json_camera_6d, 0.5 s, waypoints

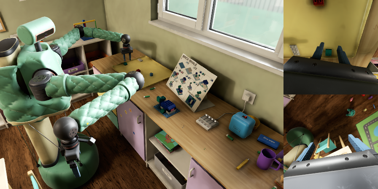R -279 297 894, 3 81 58, 24 56 -79, 110. L -141 -345 2032, 3 81 58, -94 22 -26, 43. Camera 1712, -3 -81 -58
{"right": {"position": [-0.279, 0.297, 0.894], "rotation": [0.971, -0.163, 0.177, 0.239, 0.559, -0.794], "gripper": 0.110}, "left": {"position": [-0.141, -0.345, 2.032], "rotation": [0.343, 0.536, -0.772, -0.939, 0.225, -0.262], "gripper": 0.043}}

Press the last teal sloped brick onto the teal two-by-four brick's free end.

{"right": {"position": [-0.278, 0.297, 0.895], "rotation": [0.970, -0.163, 0.178, 0.240, 0.560, -0.793], "gripper": 0.110}, "left": {"position": [-0.170, -0.360, 2.106], "rotation": [0.491, 0.496, -0.716, -0.871, 0.306, -0.385], "gripper": 0.043}}
